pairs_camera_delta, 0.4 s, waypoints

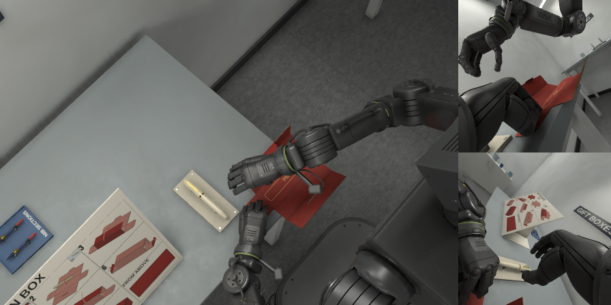R 37 77 1366, -34 32 88, -89 20 -41, 34, tips 13 16 105, 18 63 105, 3 63 105, -11 63 102, -23 65 92. L 85 135 1486, 22 -42 88, -6 89 45, 0, tips 18 -37 67, 15 -38 104, 5 -37 62, -9 -34 56, -19 -33 50. Base. Camera 1467, -1 -32 -95

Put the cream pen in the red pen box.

R: position x=-60 y=+7 z=+20 rotation rx=+2.3 ry=+0.9 rz=-19.8 grip=+1 thumb thumb_x=+0 thumb_y=+0 thumb_z=+0 index index_x=+0 index_y=+0 index_z=+0 middle middle_x=+0 middle_y=-1 middle_z=+0 ring ring_x=+0 ring_y=+0 ring_z=+0 little little_x=+0 little_y=+0 little_z=+0 | L: position x=+0 y=+4 z=+11 rotation rx=+0.0 ry=+0.0 rz=-0.1 thumb thumb_x=+0 thumb_y=+0 thumb_z=+0 index index_x=+0 index_y=-2 index_z=+0 middle middle_x=+0 middle_y=+0 middle_z=+0 ring ring_x=+0 ring_y=+0 ring_z=+0 little little_x=+0 little_y=+0 little_z=+0 | base forward=+0 left=+0 turn_left=+0.0
